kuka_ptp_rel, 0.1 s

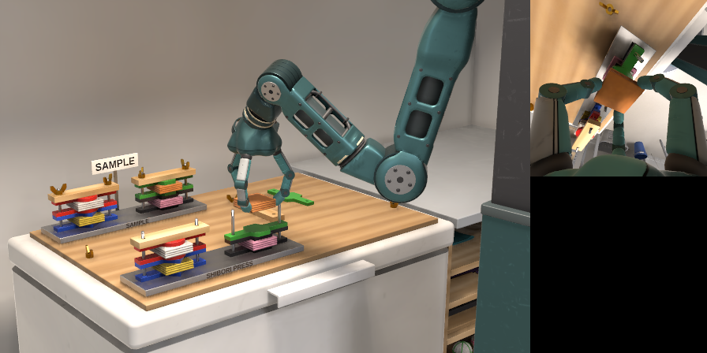R joints -37 8 126 -26 -100 -150, 385 172 123, 0 1 -100, -100 9 0, 60, tips 0 -35 149, 34 20 150, -34 20 150. Torso joints 748. Base. Camera -779 1239 618, 70 -66 -27, -69 -73 -1

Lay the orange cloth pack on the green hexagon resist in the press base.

PTP_REL {A1 0.10, A2 -0.72, A3 -0.56, A4 0.12, A5 1.21, A6 0.50}
GRIP(45.4)
